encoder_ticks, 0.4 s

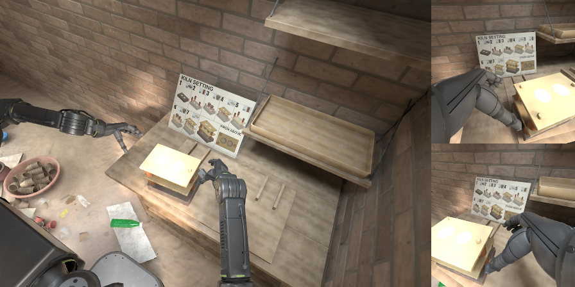R joints 71 74 -60 107 100 -53 39, 524 -250 249, -5 62 -78, 100 7 -2, 81, tips 12 -8 104, 18 86 105, 3 87 105, -11 87 102, -23 86 87. L joints 101 51 -93 126 62 -57 109, 496 53 250, 5 -61 -79, -99 -15 5, 81, tips 13 8 104, 18 -86 105, 3 -86 105, -11 -87 103, -24 -86 87. Torso joints 659. Base. Camera 171 -450 897, 58 28 -77, 49 -87 5
2857,2890,1367,3267,3190,1440,2487,81,12,-8,104,18,86,105,3,87,105,-11,87,102,-23,86,87,3200,2625,991,3478,2748,1399,3283,81,13,8,104,18,-86,105,3,-86,105,-11,-87,103,-24,-86,87,659,0,0,2048

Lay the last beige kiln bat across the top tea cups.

done
